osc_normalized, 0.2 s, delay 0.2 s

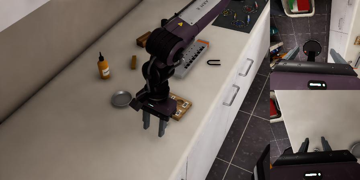R 631 -474 37, 17 1 -99, 5 -100 0, 43. L 516 -35 310, 0 0 -100, 0 -100 0, 110. Camera 1051 -117 732, -51 -51 -69, -64 77 -9

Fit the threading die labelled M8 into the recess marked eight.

[-0.119, -0.003, 0.026, -0.026, 0.091, 0.177, 0.22, 0.000, 0.000, 0.000, 0.000, 0.000, 0.000, -1.00]
